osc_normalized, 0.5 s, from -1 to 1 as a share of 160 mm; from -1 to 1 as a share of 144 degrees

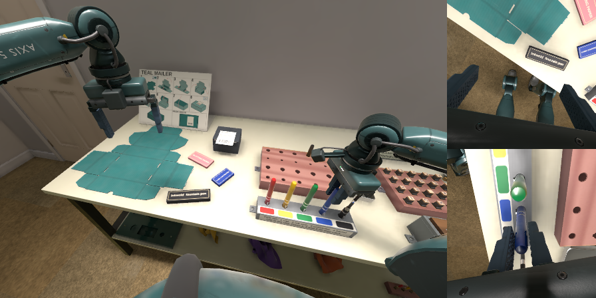R 320 -364 123, 0 -1 -100, 98 -21 0, 20. L 506 139 281, 0 0 -100, 0 -100 0, 110. Base. Camera 113 -16 513, 76 -14 -64, -19 -98 0

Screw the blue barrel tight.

[0.000, 0.002, 0.001, -0.001, 0.005, 0.414, 0.64, 0.000, 0.000, 0.000, 0.000, 0.000, 0.000, -1.00, 0.000, 0.000, 0.000]
